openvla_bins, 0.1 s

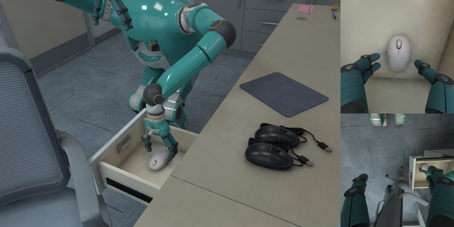R -209 -322 986, 6 81 58, 87 24 -43, 126, tips 0 -75 146, 12 74 147, -12 74 147. L -37 140 1000, 6 85 53, -86 -22 45, 75, tips 0 47 145, 12 -45 146, -12 -45 146. Camera 740, -6 -81 -58

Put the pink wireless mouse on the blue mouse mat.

128 128 128 128 128 128 255 128 128 128 128 128 128 128 128 128 128 133 131 128 128 128 152 128 128 128 128 128 128 128 128 128
